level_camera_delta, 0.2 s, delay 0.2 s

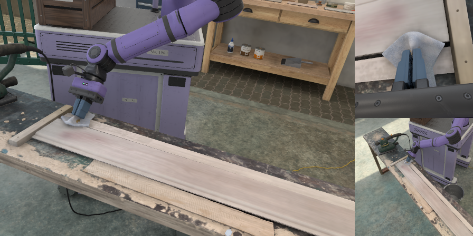R -255 471 786, -24 72 -66, -93 2 36, 3. Camera 1285, 5 50 86, 100 -9 0

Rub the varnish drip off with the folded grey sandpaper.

R520500492501500500497
